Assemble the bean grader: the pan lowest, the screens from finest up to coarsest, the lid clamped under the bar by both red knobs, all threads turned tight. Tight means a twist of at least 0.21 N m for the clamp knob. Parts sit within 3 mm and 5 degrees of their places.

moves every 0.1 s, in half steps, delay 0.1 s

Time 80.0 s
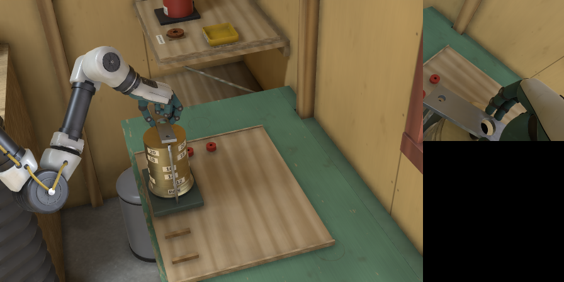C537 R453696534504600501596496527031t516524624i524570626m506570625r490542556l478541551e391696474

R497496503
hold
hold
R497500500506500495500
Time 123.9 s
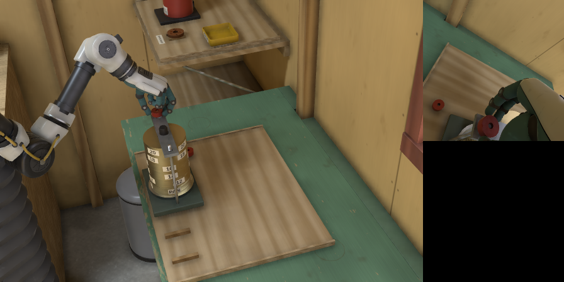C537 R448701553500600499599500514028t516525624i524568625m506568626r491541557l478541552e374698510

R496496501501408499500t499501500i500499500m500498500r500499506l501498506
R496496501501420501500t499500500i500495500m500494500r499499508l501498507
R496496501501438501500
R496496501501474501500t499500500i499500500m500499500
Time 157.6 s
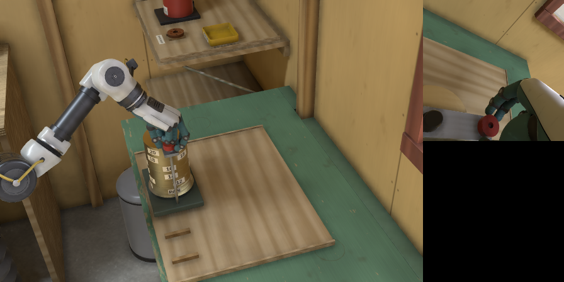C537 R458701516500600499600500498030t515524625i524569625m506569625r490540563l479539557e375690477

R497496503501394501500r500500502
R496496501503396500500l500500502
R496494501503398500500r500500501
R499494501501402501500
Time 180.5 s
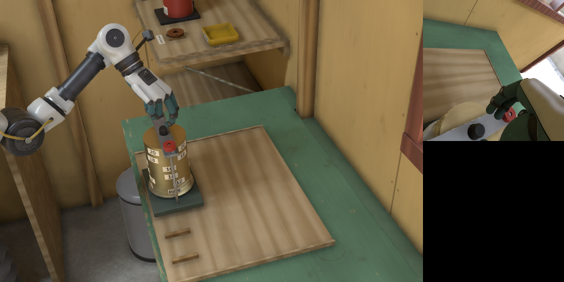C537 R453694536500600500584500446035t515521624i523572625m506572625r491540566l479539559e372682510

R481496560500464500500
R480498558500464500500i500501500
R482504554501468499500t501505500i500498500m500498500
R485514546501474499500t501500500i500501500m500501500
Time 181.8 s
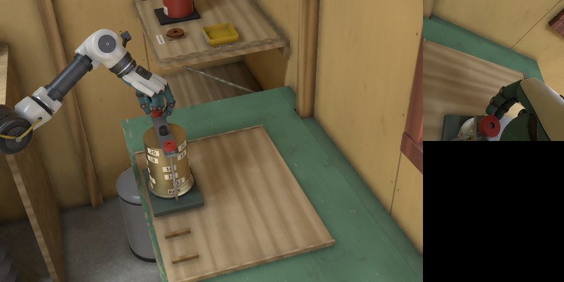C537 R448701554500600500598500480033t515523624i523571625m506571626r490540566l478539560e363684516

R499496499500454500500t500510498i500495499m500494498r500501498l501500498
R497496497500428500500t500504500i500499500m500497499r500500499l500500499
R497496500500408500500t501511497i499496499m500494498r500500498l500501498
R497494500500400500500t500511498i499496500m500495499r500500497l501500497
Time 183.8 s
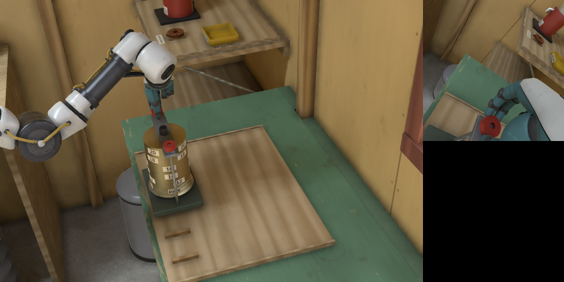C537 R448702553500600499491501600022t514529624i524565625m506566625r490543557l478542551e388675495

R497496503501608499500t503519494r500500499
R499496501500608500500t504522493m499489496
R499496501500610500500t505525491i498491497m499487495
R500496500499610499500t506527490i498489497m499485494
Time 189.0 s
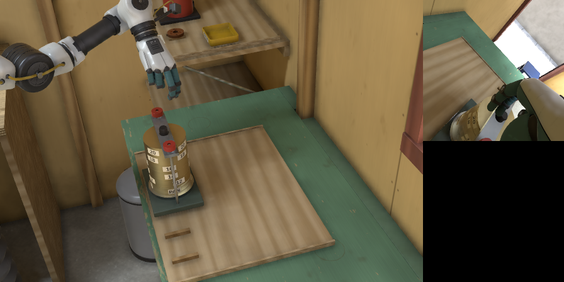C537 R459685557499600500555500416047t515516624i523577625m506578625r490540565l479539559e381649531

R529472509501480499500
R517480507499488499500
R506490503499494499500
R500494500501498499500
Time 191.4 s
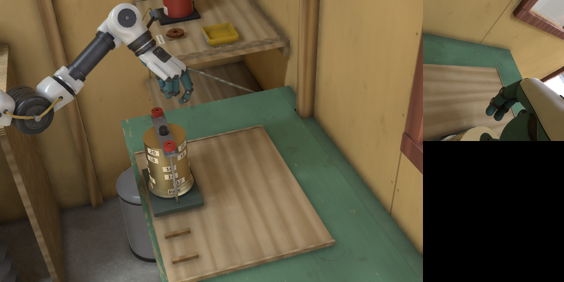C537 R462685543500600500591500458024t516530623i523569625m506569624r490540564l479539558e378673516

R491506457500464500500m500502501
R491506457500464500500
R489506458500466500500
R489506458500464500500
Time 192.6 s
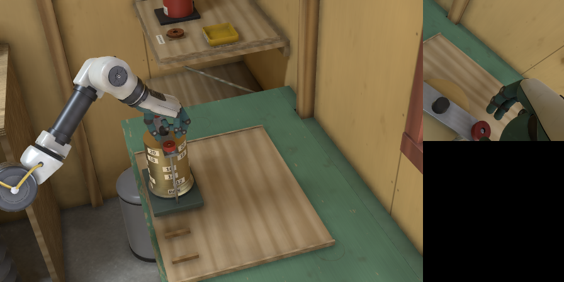C537 R458696516500600500595500533031t515525624i523572625m506571625r490540566l479539559e379687467

R497522503t500498500
Rm500501500
R497498500
hold
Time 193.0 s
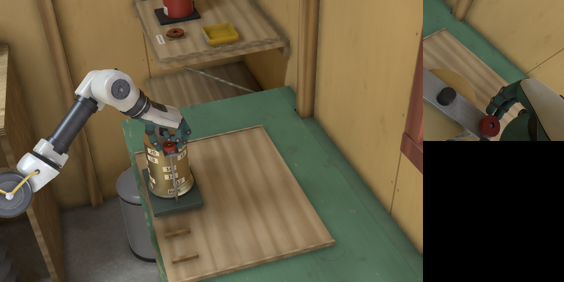C537 R458701516500600500594500533033t515523624i523571625m506571626r490540566l479539559e377688465

Rm500499500
Rt501506499i500497499m500496499
Rt500502500i500498500m500498500
R499496501t501508499i500496499m500496499r500500499l500500499
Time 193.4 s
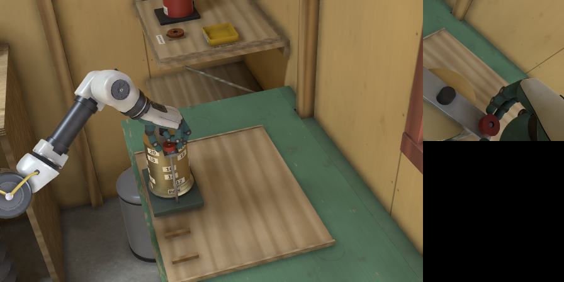C537 R458702516500600500594500533031t515524624i523571625m506570625r490540566l479539559e377688465

Rt501514497i499493499m500493498r500500497l500500497
Rt502521493i499489497m499489496
Rt502523492i499488497m499489496r500500497l501500497
Rt502524492i499487497m499488496r500500497l501501498
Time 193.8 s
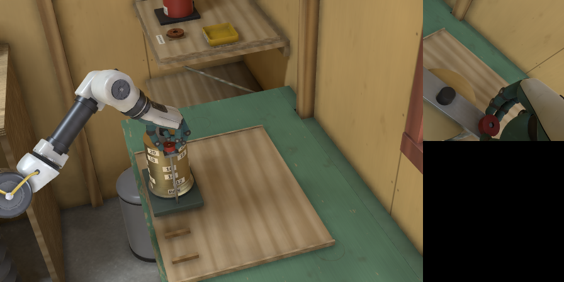C537 R458702516500600500594500533022t516529623i523567625m506566625r490540563l479539557e377688465

R499496501500502500500l501501498
R499496501500518500500i498487496m500488495r500500497l500500498
R499496501500538500500t503524491l500500498
R497496500499560499500r500501497l500500498
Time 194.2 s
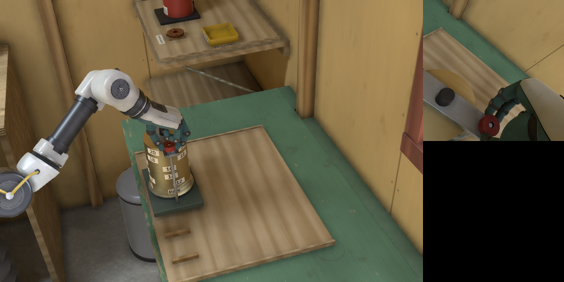C537 R458702516500600500596500528021t514530623i524566625m506566625r490540560l479540554e377689467

R497496500499576499500
R499496499500584500500t508525491m499487495l500501498
R499496499500586500500t511524491r499501498
R497496500497586500500
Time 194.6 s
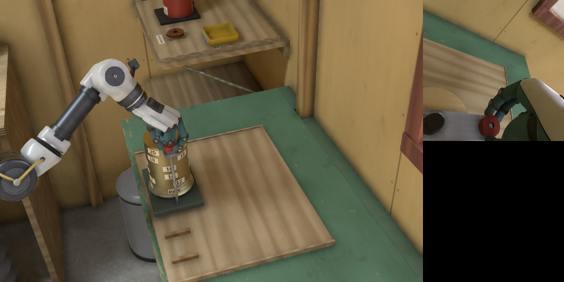C537 R458702516500600501597500475019t507531623i524565625m506565624r490541558l479540552e374690484

R497496500497584500500t516524491i497488496r500501499l500501499
R498494504500568500500t517524491i497487496m500493497r500502499
R500494506500550500500t513518495i498490498m500496499r500501500
R503494506500530500500t504505499i500496499m500501500
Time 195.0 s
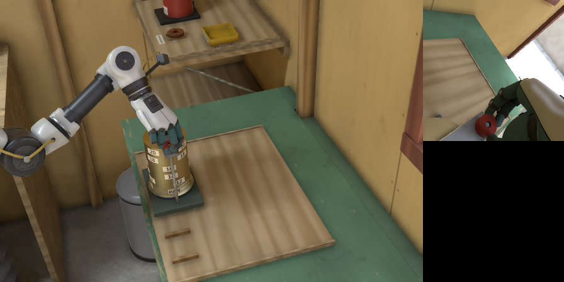C537 R457702515500600500567500426014t507533622i524565625m505559622r490542556l478542551e376685498

R505494506500514500500t500497500i501501500m500504501r500499500l500499501
Rt500494501i500503500m500506501r500499500
hold
hold
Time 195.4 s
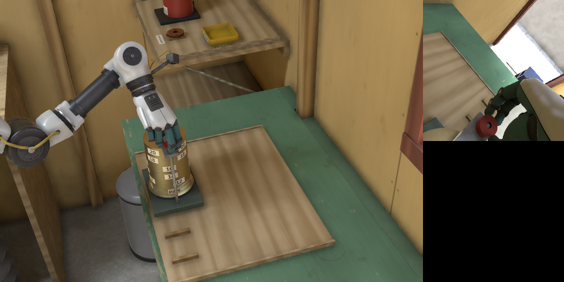C537 R458701516500600500555500416019t505531622i525567625m505563623r490542556l478541551e378682501

Rt502500500i500498500
R497498500500496500500
R497496500500478500500m500499500
R497496500500454500500
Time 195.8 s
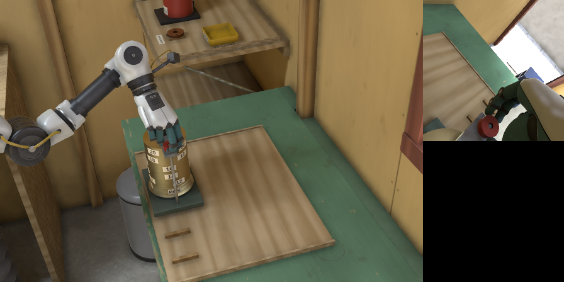C537 R458701516500600500556500417023t506528622i524567625m505566624r490542556l478541551e378682501

R497498500501424499500i500499499
R497498500501404499500t501501499m500499499
R496496498500394500500
R497494500500396500500t509498502i499502501m501502502r500499510l501498508
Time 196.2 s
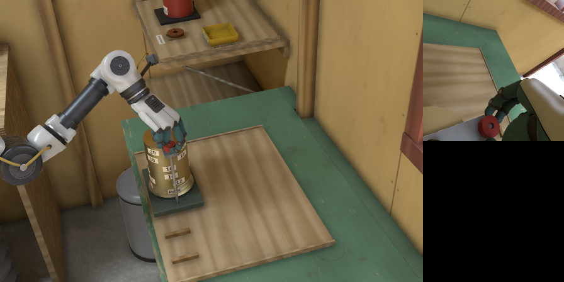C537 R458702516500600500594500466023t507528622i525567624m505566624r490542556l478541551e374690484

R497496503500416500500t508508500i498497500m501498500r500499508l501498507
R496496504500440500500t507519496i498491498m500493498r500500504l501500503
R496496504503468500500t504526491i498487496m500488495r500500497l501501498
R497496503503494500500r500500497
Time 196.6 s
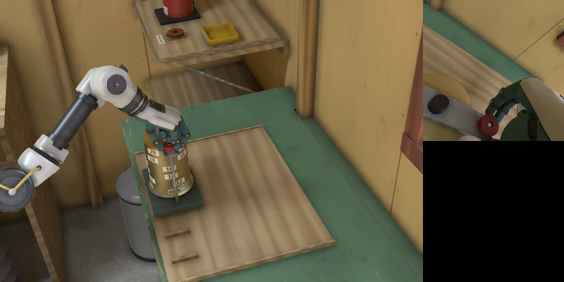C537 R458701515500600499598500519022t514529623i523568625m506566624r490541564l479539558e376690470

R498496504500520500500i499485496m500488496r500500497l500500498
R497496506500546500500r500500497l500500498
R498496504500574500500t502524491l500500498
R500498503500596500500m499488495r500501497l500501498
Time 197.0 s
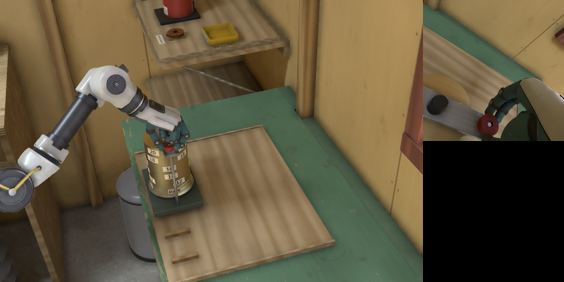C537 R458701515500600500600500507020t512530623i524567625m506565625r490541560l479540554e375690474

R499496501500608500500t508524492i497488496l500501498
R497496500499606501500
R496496498497586500500t517522493m500487495r499501499l500501499
R497494503499564499500t514516495i498491497m500493497
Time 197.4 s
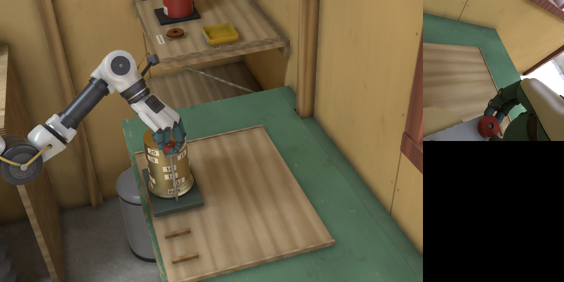C537 R458702516499600500579501439015t503534621i524564625m506562624r490542557l478541552e375687494

R497494506499538499500t505504499i500497499m500499499r500501500
R501494507499520499500t499497500i501501500m500505501r501499500l500499501
R503494506500508500500t499494500i500503500m500507501
Rt501495501i500503500m500506501
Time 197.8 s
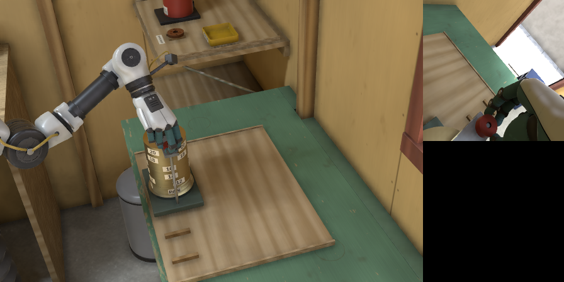C537 R458702515500600500557500418014t502534621i525565625m506561623r490542557l478541552e378682500

Rt501497501
Ri500499500
R494492500t503491501i500505500m500506501r500500502l501500501
R494478500t508490502i500506501m500507501r500498503l500500503
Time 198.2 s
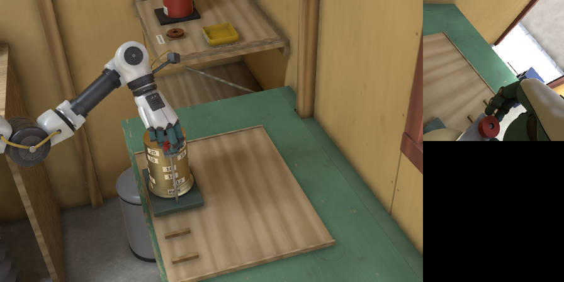C537 R458702516500600500556500417023t502529622i525568625m506567624r491541557l478540552e378682501

R499460501t509492502i499506501r499499505l500499503
R511446503500492500500t508493501i499506500m500506500
R526442508500484500500l500500502
R540446512500476500500t503497501i500503500m500503501r500500502l501500502
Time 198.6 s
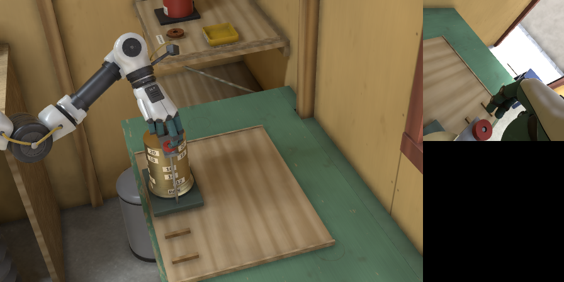C537 R459695516500600500558500418040t511519624i524575625m506575625r490540561l478539555e381679502

R547454514500470500500r500500502
R546462512500470500500r500500502l501500502
R542466511500472497500t501500500r500500502
R529474509500480497500r500500502l500500502
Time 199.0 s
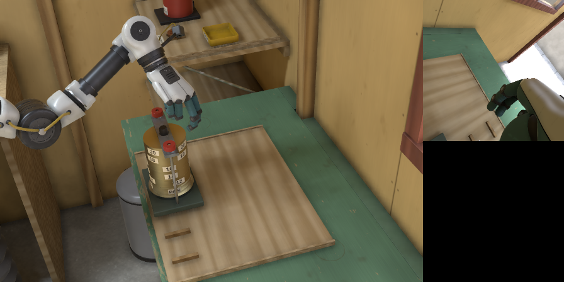C537 R470685519499600500573501432047t514516625i524578625m506578626r490540564l479539557e387672504

R518480505501486499500
R508490503
hold
R496496501
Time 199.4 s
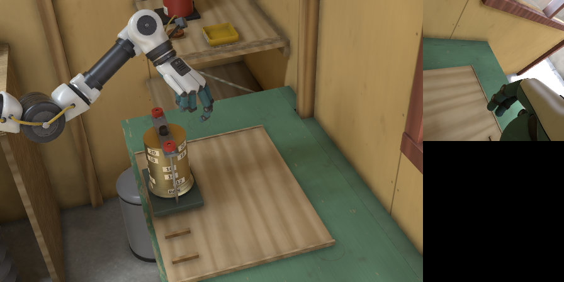C537 R475682521499600500580501441046t515516625i524578625m506578626r490540566l478539559e390668504

hold
hold
hold
hold
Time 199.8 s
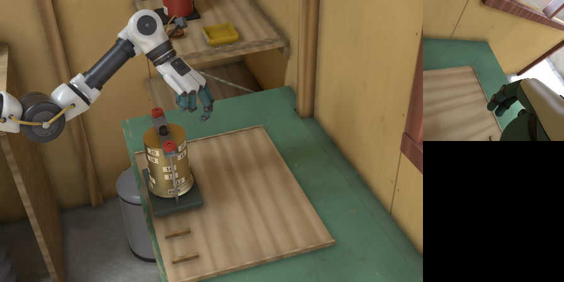C537 R475682521500600500580500440046t515516625i524578625m506578626r490540566l478539559e390668504

hold
hold
hold
hold
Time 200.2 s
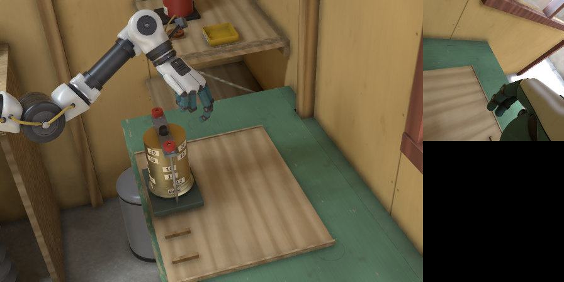C537 R475682521500600500580500440046t515516625i524578625m506578626r490540566l478539559e389668504

hold
hold
hold
hold
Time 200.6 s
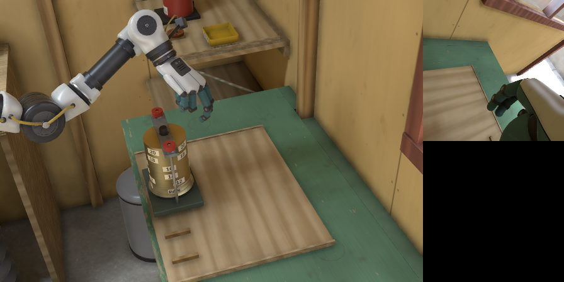C537 R475682521500600500580500440046t515516625i524578625m506578626r490540566l478539559e389668504

done
